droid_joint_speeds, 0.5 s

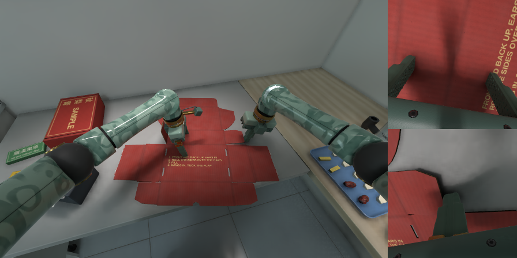R joints 66 30 -64 65 101 -97 59, 574 -215 18, 0 19 -98, -1 -98 -19, 0. L joints 63 9 -61 62 91 -99 -17, 554 35 17, 0 -23 -97, -100 1 0, 100. Torso joints 332. Base. Head 0 48. Camera 146 0 547, 67 0 -74, 0 -100 0

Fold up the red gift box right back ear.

[0.01, 0.00, 0.14, 0.10, 0.26, 0.04, -0.01, 1.00, 0.00, 0.00, 0.00, 0.00, 0.00, 0.00, 0.00, 0.09, 0.000, 0.000, 0.000, -0.002, 0.00, 0.00]
